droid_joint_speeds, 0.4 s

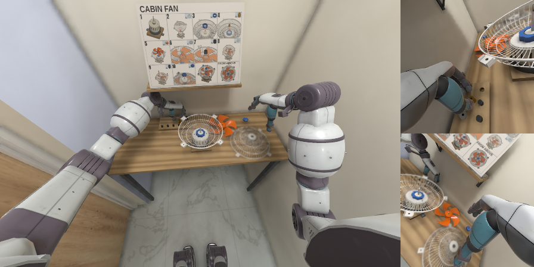R joints 26 24 13 129 36 -99 -7, 579 -337 278, 12 -2 -99, 95 28 11, 119, tips 21 -14 152, 30 130 154, 6 130 155. L joints 60 24 -45 67 70 -59 -40, 828 83 65, 3 -6 -100, -50 86 -7, 21, tips 21 -37 153, 34 -79 155, 9 -79 155. Torso joints 539. Base. Head -5 51. Camera 141 -7 731, 62 -6 -78, -9 -100 0

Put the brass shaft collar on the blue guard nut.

[0.00, 0.00, 0.00, 0.00, 0.00, 0.00, 0.00, 0.00, 0.000, 0.000, 0.000, 0.000, 0.000, 0.000, 0.000, 0.000, 0.000, 0.00, -0.02, 0.00, -0.06, 0.02, 0.01, -0.06, 0.82, 0.000, 0.000, 0.000, 0.000, 0.000, 0.000, 0.000, 0.000, 0.000, 0.000, 0.000, 0.000, 0.000, 0.00, 0.00]
